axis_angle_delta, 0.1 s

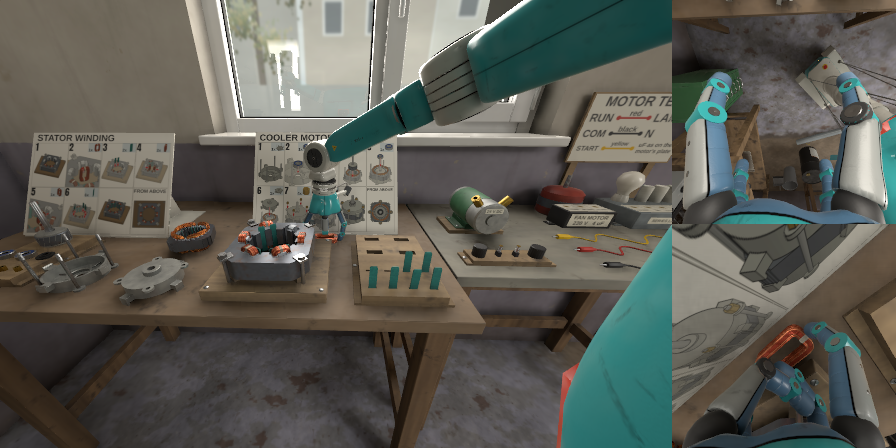R 566 -393 -8, 2 -2 -100, -77 64 -3, 0, tips 0 24 80, 37 0 128, 0 -5 96, -38 0 125. L 463 168 419, 0 0 -100, 0 -100 0, 126, tips 0 73 123, 73 0 123, 0 -73 123, -73 0 123. Head -41 26. Camera 145 -60 292, 67 -59 -44, -66 -75 0

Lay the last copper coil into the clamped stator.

right position: 0.0 0.0 -0.3; rotation: 0.92 -0.36 0.15 0.3; thumb: 0.0 0.0 0.5; index: -0.7 0.0 0.1; middle: 0.0 -0.7 -1.0; ring: 1.6 0.0 -0.3
left position: 0.1 0.0 0.0; rotation: 0.20 0.59 0.78 0.1
